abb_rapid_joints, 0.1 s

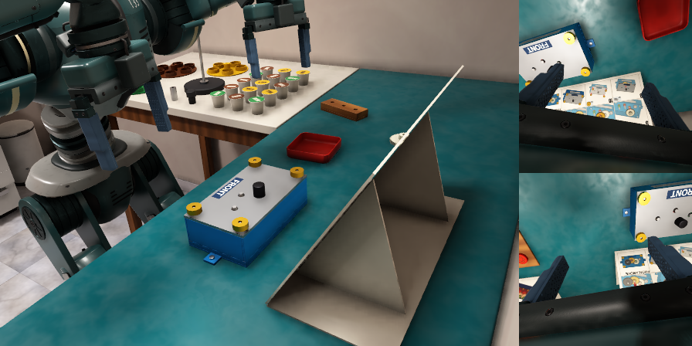R joints 105 57 -82 125 -76 97 -116, 366 -197 253, 11 5 -99, -11 99 4, 105. L joints 111 56 -88 125 -76 92 -139, 369 185 251, 14 -8 -99, 49 87 0, 103. Torso joints 412. Base. Camera 806 -548 487, -50 72 -49, 84 54 -7
T_ROB_R: MoveAbsJ [105.5,56.7,-81.9,124.9,-75.9,97.2,-116.4], vmax, fine, tool0;
T_ROB_R: g_MoveTo 104.9;
T_ROB_L: MoveAbsJ [110.6,56.0,-88.0,125.4,-75.5,91.8,-138.9], vmax, fine, tool0;
T_ROB_L: g_MoveTo 103.1;
Set_torso [412.4];
Set_base [0.0,0.0,0.0];

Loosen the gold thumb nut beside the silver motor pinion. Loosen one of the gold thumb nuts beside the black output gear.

T_ROB_R: MoveAbsJ [104.2,54.5,-85.0,123.8,-78.1,95.0,-88.7], vmax, fine, tool0;
T_ROB_R: g_MoveTo 70.0;
T_ROB_L: MoveAbsJ [106.6,54.1,-90.8,127.0,-79.6,88.6,-131.2], vmax, fine, tool0;
T_ROB_L: g_MoveTo 67.6;
Set_base [-0.1,0.0,0.0];
